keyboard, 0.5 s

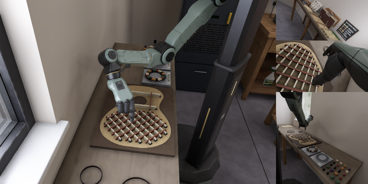R -21 714 764, 4 100 -6, 50 -7 -86, 69, tips 19 -4 149, 19 117 150, 8 52 90, -13 49 79. Base. Camera 865, 3 61 79, 100 -5 0

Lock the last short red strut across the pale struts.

> z14 thumb 0 -5 -2 index 0 5 -2
